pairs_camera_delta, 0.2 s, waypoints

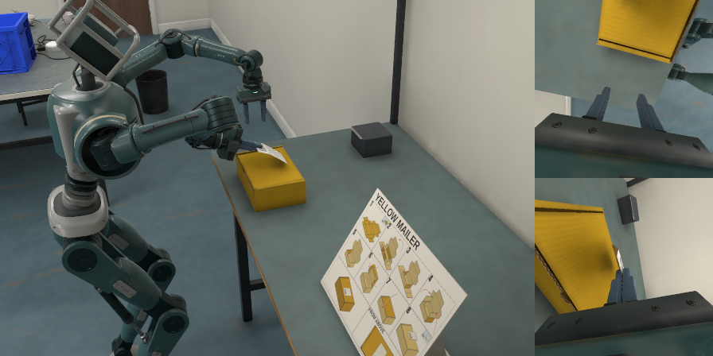R -30 -99 2013, 91 17 39, 33 -86 -39, 0. L -42 -205 2176, 5 87 50, -96 18 -22, 47. Base. Camera 1090, -4 -86 -51

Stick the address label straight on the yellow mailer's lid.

R: position x=+0 y=+2 z=+2 | L: position x=+0 y=+0 z=+0 | base forward=+0 left=+0 turn_left=+0.0
